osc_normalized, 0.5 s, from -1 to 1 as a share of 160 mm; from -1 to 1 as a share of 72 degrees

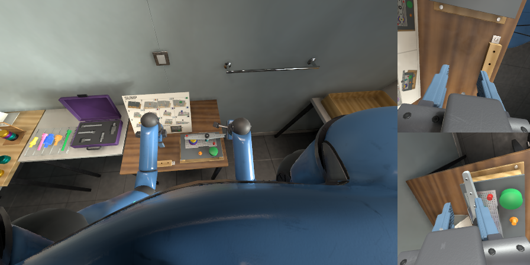R 410 -254 224, 38 -6 -92, -89 25 -39, 37. L 460 126 171, 0 0 -100, -99 15 0, 49. Base. Camera 93 -14 905, 45 -10 -88, -22 -98 0

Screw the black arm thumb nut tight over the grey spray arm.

done
